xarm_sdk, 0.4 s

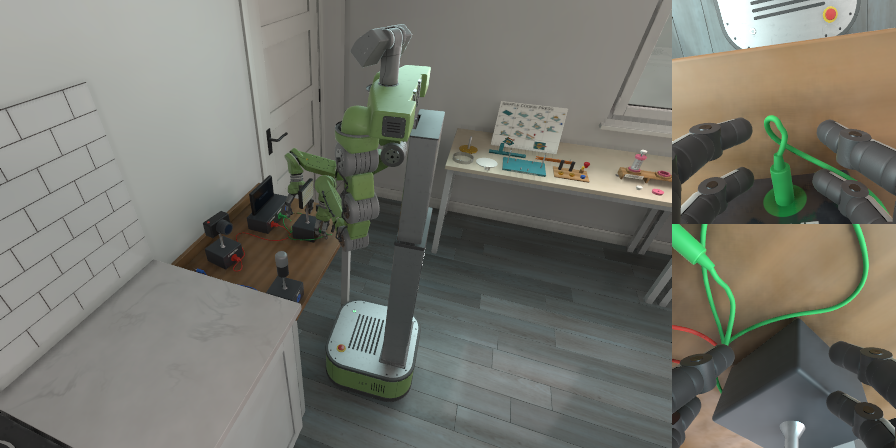R 422 -108 83, -17 28 -94, -72 -69 -8, 60, tips 18 -39 147, 18 37 147, -18 37 147, -18 -66 146. L 274 -47 39, 1 -1 -100, 22 98 0, 40, tips 19 28 146, 18 -28 146, -18 -28 147, -18 28 147. Base. Camera -183 1259 1111, 24 -77 -60, -95 -30 0
right.set_servo_cartesian([422.1, -108.4, 83.3, -175.2, 18.7, -44.7])
right.set_gripper_position(402)
right.move_thumb(18.4, -38.9, 146.8)
right.move_index(18.4, 36.7, 146.8)
right.move_middle(-18.4, 36.7, 146.8)
right.move_ring(-18.4, -66.1, 146.3)
left.set_servo_cartesian([274.2, -47.3, 39.3, -179.8, 0.8, 167.4])
left.set_gripper_position(272)
left.move_thumb(18.5, 28.1, 146.3)
left.move_index(18.4, -28.2, 146.4)
left.move_middle(-18.4, -27.9, 146.7)
left.move_ring(-18.4, 28.1, 146.8)
base.move(0.0, 0.0, 0.0)

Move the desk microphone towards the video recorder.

right.set_servo_cartesian([421.8, -107.9, 84.0, -175.2, 18.7, -44.8])
right.set_gripper_position(371)
right.move_thumb(18.4, -36.4, 146.6)
right.move_index(18.4, 35.8, 146.6)
right.move_middle(-18.4, 35.8, 146.6)
right.move_ring(-18.4, -60.2, 146.3)
left.set_servo_cartesian([270.1, -41.4, 62.0, -181.0, 0.6, 167.0])
left.set_gripper_position(273)
left.move_thumb(18.9, 28.5, 146.6)
left.move_middle(-18.4, -28.6, 146.7)
left.move_ring(-18.4, 28.4, 147.0)
base.move(-0.1, -0.1, 0.0)
